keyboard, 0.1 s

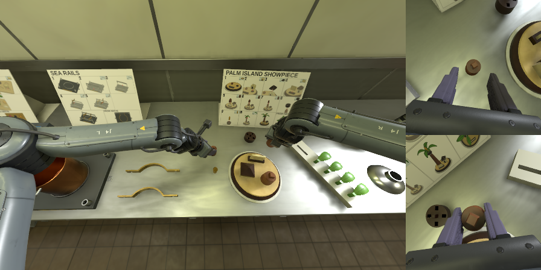R 331 529 337, 26 87 41, 83 1 -56, 38. L 27 539 298, 42 84 35, 64 0 -77, 52. Base. Camera 636, 0 83 56, 100 0 0

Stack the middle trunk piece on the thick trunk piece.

R> a6 r8 s20 e3 x6
